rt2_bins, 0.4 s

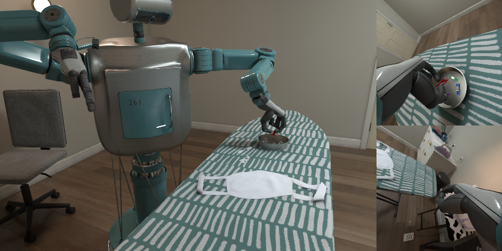R 432 -195 253, 0 0 -100, 98 17 0, 0, tips 33 78 95, 29 110 121, 5 41 64. L 320 448 46, 1 -11 -99, 0 -99 11, 5, tips 19 -32 106, 19 -60 108, 7 -45 63. Camera 1093 -120 378, -91 28 -30, 30 95 -4

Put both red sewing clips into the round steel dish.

0 128 128 128 128 128 128 255 128 128 128 128 128 128 128 128 128 128 128 116 142 129 128 255 128 128 128 128 128 128 128 128 128
